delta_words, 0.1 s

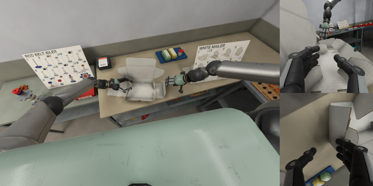R 246 620 414, -36 88 32, -92 -39 2, 54, tips 0 -37 145, 23 33 146, 0 35 146, -23 35 146. L -76 606 395, 100 0 -2, -2 27 -96, 39, tips 0 30 145, 23 -26 146, 0 -27 146, -23 -30 147. Base. Head -11 62. Camera 696, 0 88 47, 100 0 0

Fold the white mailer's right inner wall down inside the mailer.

R left 33 up 15 away 8 tipleft 11 open 3t500500500i500508500m500502500r500500500 L down 11 near 3 tipnear 3 close 1t500499500i500500500m500500500r500514497
